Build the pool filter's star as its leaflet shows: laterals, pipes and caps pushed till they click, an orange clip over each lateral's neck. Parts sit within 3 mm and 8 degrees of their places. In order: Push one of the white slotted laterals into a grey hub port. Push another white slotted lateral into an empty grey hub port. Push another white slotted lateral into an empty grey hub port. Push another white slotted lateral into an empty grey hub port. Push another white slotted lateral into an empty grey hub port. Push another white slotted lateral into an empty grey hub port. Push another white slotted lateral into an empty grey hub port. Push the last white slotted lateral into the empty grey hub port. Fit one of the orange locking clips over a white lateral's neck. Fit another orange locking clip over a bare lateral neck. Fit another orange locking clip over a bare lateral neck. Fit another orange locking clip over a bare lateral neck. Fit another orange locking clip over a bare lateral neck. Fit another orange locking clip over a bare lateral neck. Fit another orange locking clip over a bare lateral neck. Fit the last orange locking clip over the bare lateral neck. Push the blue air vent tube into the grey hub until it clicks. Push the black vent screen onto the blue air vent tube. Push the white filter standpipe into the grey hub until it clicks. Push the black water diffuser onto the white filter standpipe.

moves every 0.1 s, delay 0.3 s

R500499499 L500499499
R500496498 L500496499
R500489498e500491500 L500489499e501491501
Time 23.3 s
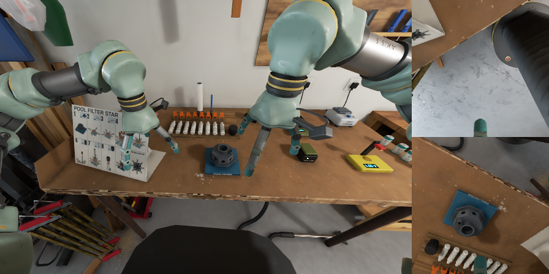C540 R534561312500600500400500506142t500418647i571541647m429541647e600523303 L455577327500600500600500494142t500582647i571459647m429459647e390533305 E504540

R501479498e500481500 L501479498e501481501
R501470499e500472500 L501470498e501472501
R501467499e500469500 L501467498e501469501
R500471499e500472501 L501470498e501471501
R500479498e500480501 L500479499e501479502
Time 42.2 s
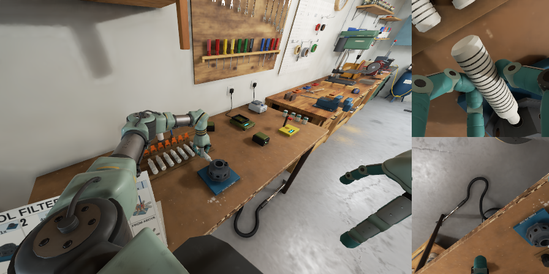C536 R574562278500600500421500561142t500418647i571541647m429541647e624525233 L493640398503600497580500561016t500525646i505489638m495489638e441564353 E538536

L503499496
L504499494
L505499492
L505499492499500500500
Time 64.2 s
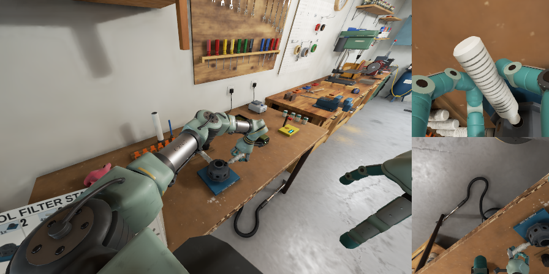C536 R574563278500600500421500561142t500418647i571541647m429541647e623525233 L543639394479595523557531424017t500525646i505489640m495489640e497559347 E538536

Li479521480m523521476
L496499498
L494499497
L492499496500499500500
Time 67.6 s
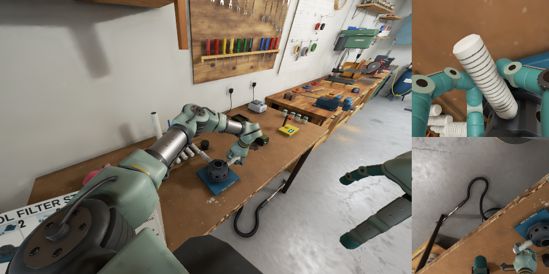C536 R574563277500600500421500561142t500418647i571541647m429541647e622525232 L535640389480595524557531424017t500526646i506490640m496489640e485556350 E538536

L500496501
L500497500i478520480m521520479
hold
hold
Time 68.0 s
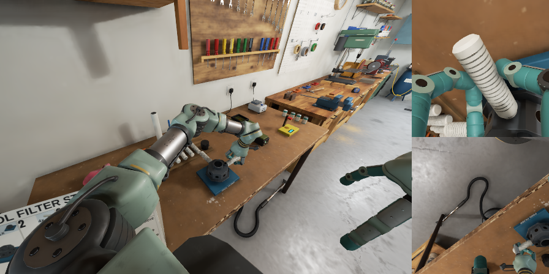C536 R573563277500600500421500561142t500418647i571541647m429541647e622525232 L535639389480595523557531424017t500525646i506489640m496489640e485556350 E538536

hold
Lt500465480
hold
hold
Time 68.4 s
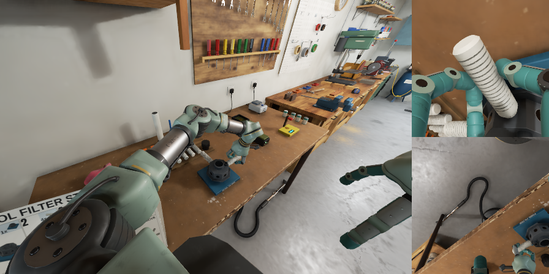C536 R574563278500600500421500561142t500418647i571541647m429541647e623525233 L537639390480595523558530424017t500525646i505490640m495489640e488556350 E538536

L496500497
L491502494500501501500
L487503491
L485504489499502502500
L485504488
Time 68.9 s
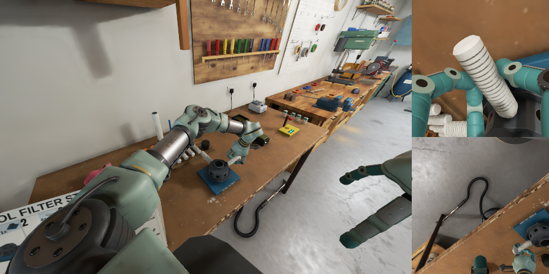C536 R574563278500600500421500561142t500418647i571541647m429541647e623525233 L537639390479595522558530424017t500526646i505490640m495489640e488556350 E538536

L486505488
L486504490
L486505491
L487506492
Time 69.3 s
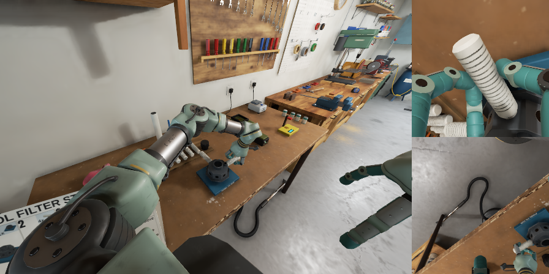C536 R574563277499600500421500561142t500418647i571541647m429541647e622525232 L535640388480595524556531423017t500525646i506490640m496489640e484555350 E538536

L487505493m519520480
Lt500466481i478520481
L487505492m518520481
L491503494498499502500
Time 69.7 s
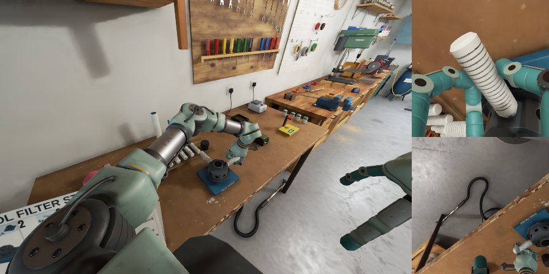C536 R573563277500600500421500561142t500418647i571541647m429541647e622525232 L534639388480595524556531423017t500525646i507489640m497489640e484555351 E538536

L496500497499498501500
L499499500
L502498501500499500500
L502498501
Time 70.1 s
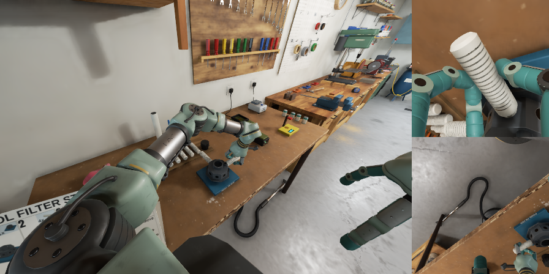C536 R573563277500600500421500561142t500418647i571541647m429541647e622525232 L534639388480595524556531424017t500525646i507489640m497489640e484555351 E538536

L501498501t500466481i479519482
L501498501500500500500
Li480518483m518519482
hold
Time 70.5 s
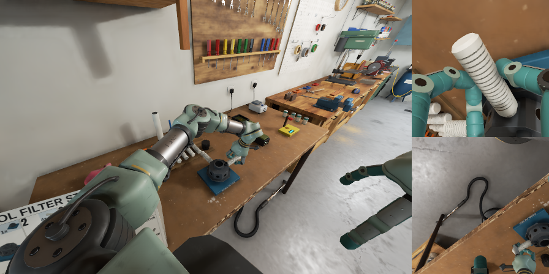C536 R574563277500600500421500561142t500418647i571541647m429541647e623525233 L536639389479595523557531424017t500526647i507490640m497489640e487556351 E538536

hold
L500498499500500500500
hold
L500498499
hold
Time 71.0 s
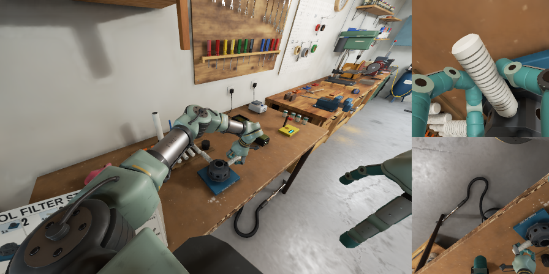C536 R574563278500600500421500561142t500418647i571541647m429541647e624525234 L537639390479595523557531424017t500526647i506490640m496489640e489556351 E538536

L500499499t500474487i484513488m515513487
Lt500491497i494505497m505505497
Lt500501500i501500500m499500500
Lt500502500i503500500m498500500
Lt500503500i504499500m497499500
L500499499t500503499i504499500m496499500
hold
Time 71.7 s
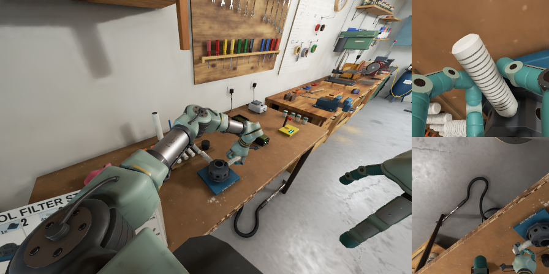C536 R574563278500600500421500561142t500418647i571541647m429541647e624525233 L536639390479595523557531424021t500528647i507488641m495488641e488556351 E538536

Lt500500499
L500496498t500502500i508498502m490497502
L503483496t500503500i516496505m482494504
L504469493501499499500i517496505m482496504
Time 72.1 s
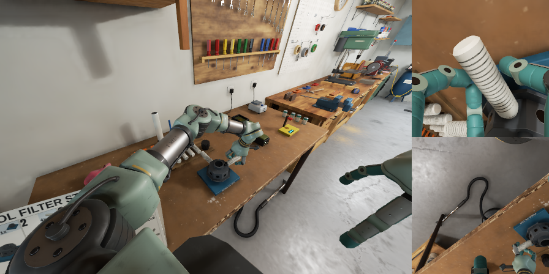C536 R574563278500600500421500561142t500418647i571541647m429541647e623525233 L536639390479595523557531424027t500531646i511487640m491486641e488556350 E538536

L493461493501495498500i511498504m488498504
L478462494502489497500i505499502
L466470496503479494500m497501501
L461478498505469491500
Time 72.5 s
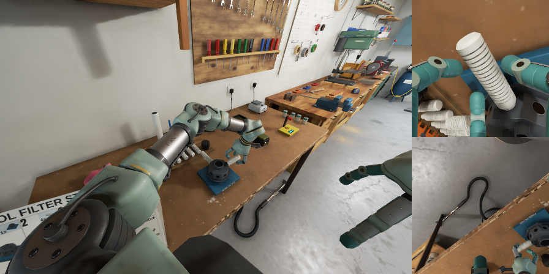C536 R574563278500600500421500561142t500418647i571541647m429541647e623525233 L537635389479595523558531424047t500533646i526483645m475482645e488554350 E538536

L461486499506461489500
L462490500506456488500
L464492500506453488500i501500500
L465493500506452488500
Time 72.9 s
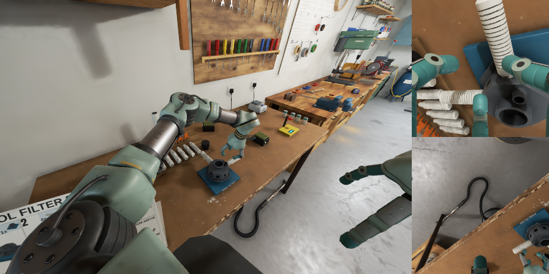C536 R574563278500600500421500561142t500418647i571541647m429541647e623525233 L529626388480596522574529440051t500534646i529483647m471483647e478547353 E538536

L465494500506451488500
L465496500506451489500
L464496501506451489500
L464497500506451489500
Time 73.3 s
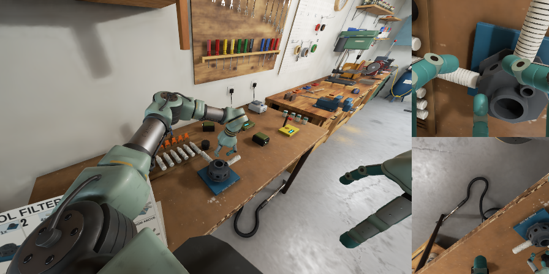C536 R574563278500600500421500561142t500418647i571541647m429541647e624525233 L518624388483597519596521483052t500534646i529483647m471483647e465546355 E538536

L465497500505451489500
L465498500505451490500
L465498500504451490500
L465498500504451491500
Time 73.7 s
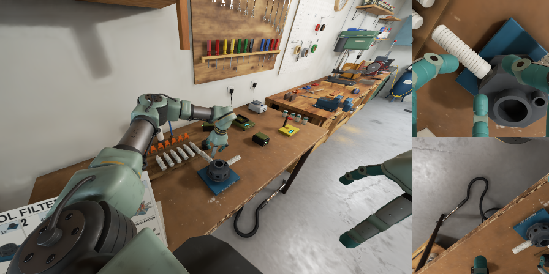C536 R574563278500600500421500561142t500418647i571541647m429541647e624525233 L508623388485597517594509533052t500534646i530483647m471483647e453548355 E538536

L465498500504450491500
L465499500504450491500
L465499500504450492500
L465500500503450492500
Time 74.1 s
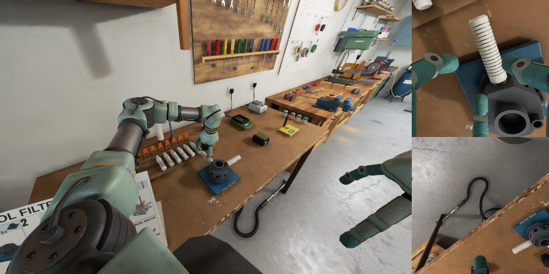C536 R574563278500600500421500561142t500418647i571541647m429541647e624525233 L497623389487598514566498575052t500534646i530483647m471483647e442551354 E538536

L465500500503451492500
L465500500503450492500
L465500500502450493500
L465501499502450493500
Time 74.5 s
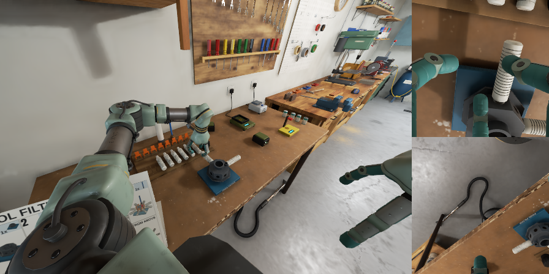C536 R574563278500600500421500561142t500418647i571541647m429541647e624525233 L487623389489599512519491598052t500534646i530483647m471483647e432553351 E538536

L465501499502450493500
L465502499502450494500
L465502500501450494500
L466502500501450494500
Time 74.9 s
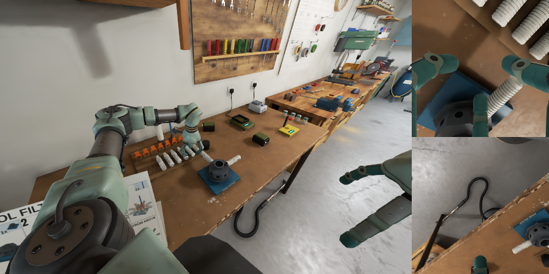C536 R574563278500600500421500561142t500418647i571541647m429541647e624525233 L477624389492599509468489594052t500534646i530483647m471483647e423556348 E538536

L465503500500450495500
L466503500500450495500
L466504500500450495500
L465504500500450496500
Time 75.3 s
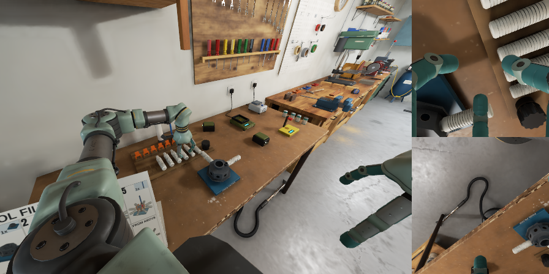C536 R574563278500600500421500561142t500418647i571541647m429541647e624525233 L466625390494600507425491565052t500534646i530483647m471483647e414558344 E538536

L466505500500450496500
L466505499499450496500
L466506499499450497500
L465508499499451497500
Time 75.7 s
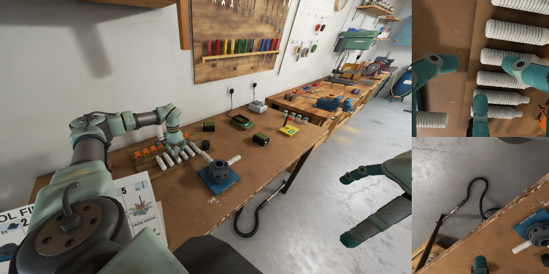C536 R574563278500600500421500561142t500418647i571541647m429541647e624525233 L456627390496600504402496519052t500534646i530483647m471483647e408559340 E538536

L462512500499456498500
L460517500499462498500
L464524500499473499500
L472527499499483499500
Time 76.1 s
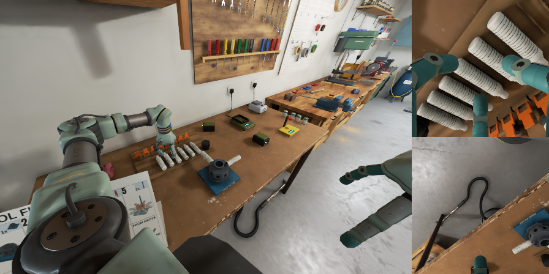C536 R574563278500600500421500561142t500418647i571541647m429541647e624525233 L446629390499600501405499468052t500534646i530483647m471483647e403560336 E538536

L483522498
hold
L497505498
hold
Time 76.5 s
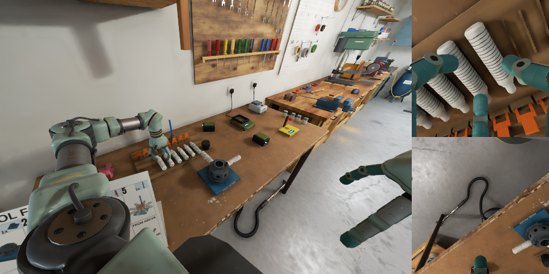C536 R575563278500600500421500561142t500418647i571541647m429541647e624525233 L436637390500600500418500442052t500534646i530483647m471483647e399560332 E538536

hold
hold
hold
hold
hold
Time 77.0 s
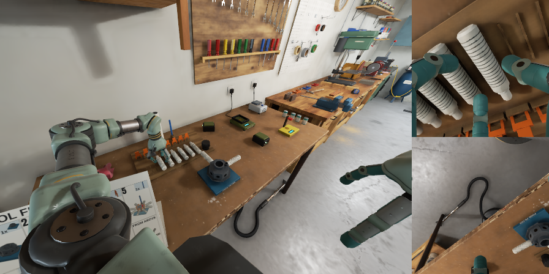C536 R575563278500600500421500561142t500418647i571541647m429541647e624525233 L434639390500600500419500441052t500534646i530483647m471483647e398561332 E538536

L500498498
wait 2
L500506499
L501513499501500500500
L502520499
L502523498
L501520498
L500516498
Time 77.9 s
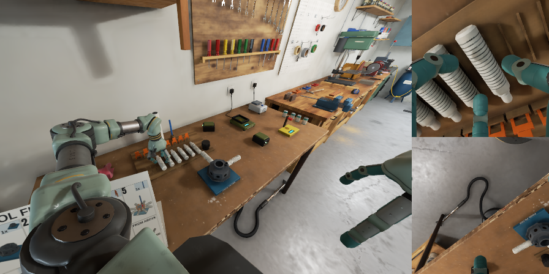C536 R575563278500600500421500561142t500418647i571541647m429541647e624525233 L434641390500600500419500441052t500534646i530483647m471483647e399561332 E538536

L500509498
hold
hold
Lt500497500i497502500m504502500
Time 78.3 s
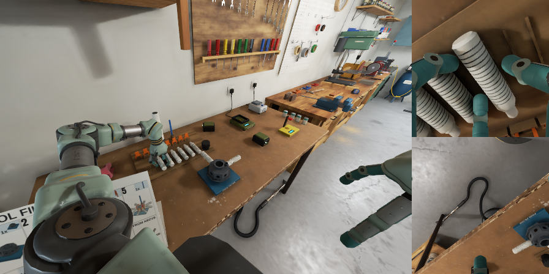C536 R575563278500600500421500561142t500418647i571541647m429541647e624525233 L434648390500600500419500441052t500534646i530483647m471483647e400563333 E538536

Lt500489500i490506500m510506500
Li490506500m510506500
Lt500495501i496502500m504502500
Lt500489495i485509492m516510492
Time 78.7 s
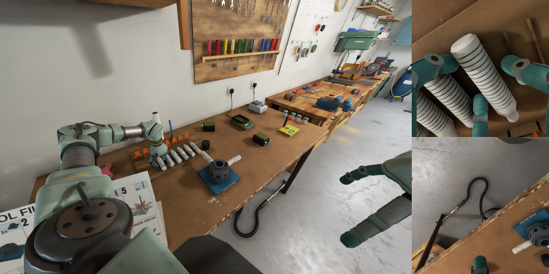C536 R575563278500600500421500561142t500418647i571541647m429541647e624525233 L434649390500600500419500441049t500532646i528484647m472484647e400564333 E538536

L500499499t500475486i471518480m530519479
Lt500466478i463523468m538523467
Lt500467480i472521475m529521474
Lt500464479i477520480m522521479
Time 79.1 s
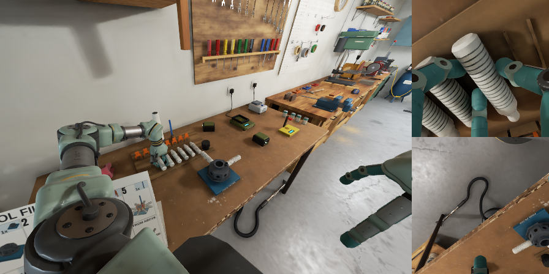C536 R575563278500600500421500561142t500418647i571541647m429541647e624525233 L434649390500600500419500441030t500526647i517487645m483488645e400564333 E538536

Li478521480
hold
Li478521478m523521477
hold
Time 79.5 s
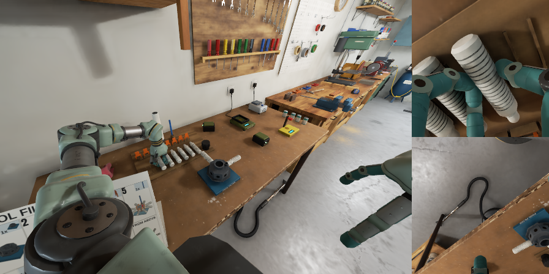C536 R575563278500600500421500561142t500418647i571541647m429541647e624525233 L434649390500600500419500441017t500525646i505489639m495489640e400564333 E538536

L500496498
L501485498
L504472496500501500500
L513465491500505500500
L522464483500510500500
L528472479501520499500
